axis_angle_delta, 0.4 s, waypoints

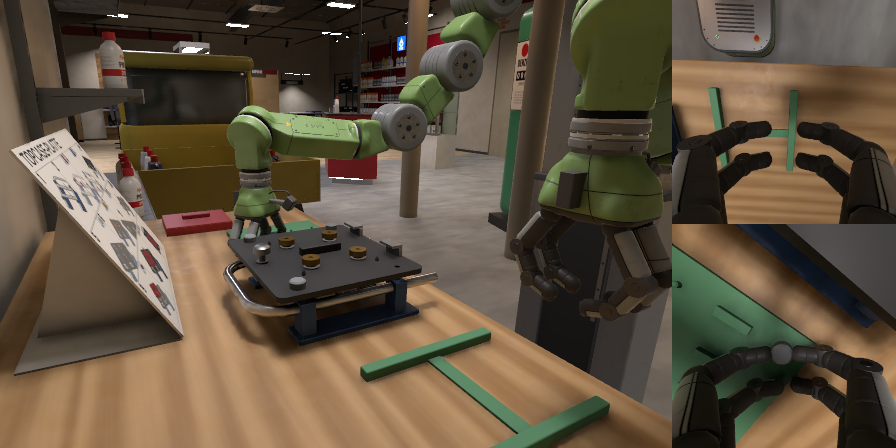R 585 -253 -2, 0 0 -100, 80 59 0, 17, tips 18 -18 130, 18 15 130, -18 14 129, -18 -8 127. L 434 310 112, 0 0 -100, -1 100 0, 24, tips 18 20 131, 18 -20 131, -18 -20 131, -18 20 130. Base. Camera 818 536 302, -44 -85 -28, -89 46 0

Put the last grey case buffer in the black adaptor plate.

right position: -0.5 1.0 7.1; rotation: 0.00 -0.02 1.00 16.7; gripper: 0.2; thumb: 0.0 0.5 -0.2; index: 0.0 -0.8 -0.3; middle: 0.0 -0.6 -0.4; ring: 0.0 0.1 -0.1
left position: -0.1 0.0 0.0; rotation: 0.01 0.02 -1.00 0.5; gripper: 2.5; thumb: 0.0 0.1 -0.1; index: 0.0 0.0 0.0; middle: 0.0 -0.1 0.0; ring: 0.0 0.1 0.0
base: 0.0 0.0 0.0
